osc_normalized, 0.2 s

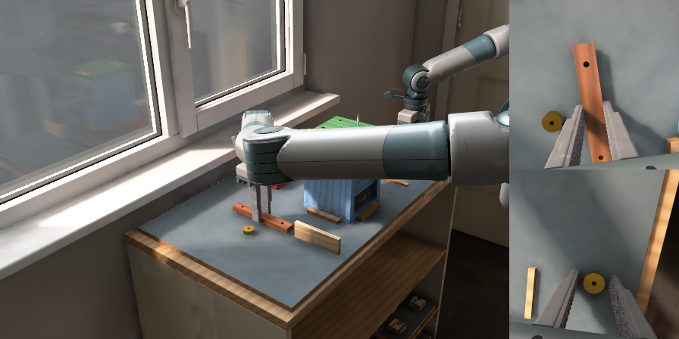R 493 -449 30, 0 0 -100, -9 -100 0, 45. L 694 97 39, 0 0 -100, -10 -99 0, 27. Base. Camera -33 1121 816, 52 -72 -45, -82 -57 -4

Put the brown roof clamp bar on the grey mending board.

[0.000, 0.000, 0.000, 0.000, 0.000, 0.000, 0.29, 0.004, 0.004, -0.020, 0.000, 0.000, 0.000, 0.75, 0.000, 0.000, 0.000]
